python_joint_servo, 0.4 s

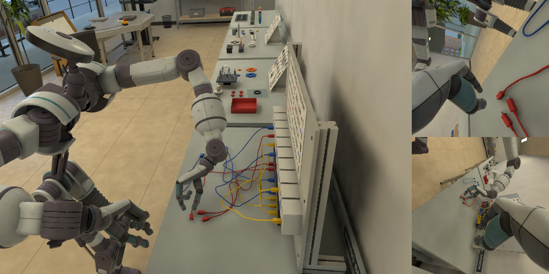R joints 92 107 -71 109 143 -55 -116, 536 -566 1142, 64 4 -76, 1 100 6, 8, tips 21 38 153, 23 79 155, 8 54 93. L joints 123 11 -129 90 -4 49 18, 573 -202 924, 5 -64 -76, 98 16 -7, 9, tips 21 -38 153, 24 -79 155, 9 -55 93. Torso joints 483. Base. Camera 837 -1181 1830, -15 85 -50, 99 14 -6
right.servo_j([1.607, 1.861, -1.240, 1.903, 2.490, -0.951, -2.026])
right.gripper.move(0.008)
right.move_thumb(0.021, 0.038, 0.153)
right.move_index(0.023, 0.079, 0.155)
right.move_middle(0.008, 0.054, 0.093)
left.servo_j([2.149, 0.188, -2.249, 1.568, -0.073, 0.856, 0.320])
left.gripper.move(0.009)
left.move_thumb(0.021, -0.038, 0.153)
left.move_index(0.024, -0.079, 0.155)
left.move_middle(0.009, -0.055, 0.093)
torso.move(0.483)
base.move(0.000, 0.000, 0.000)

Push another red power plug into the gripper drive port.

right.servo_j([1.607, 1.861, -1.241, 1.902, 2.491, -0.952, -2.028])
right.gripper.move(0.009)
right.move_thumb(0.021, 0.038, 0.154)
left.servo_j([2.136, 0.186, -2.238, 1.558, -0.101, 0.861, 0.326])
left.move_thumb(0.021, -0.037, 0.153)
left.move_index(0.023, -0.080, 0.155)
left.move_middle(0.009, -0.055, 0.092)
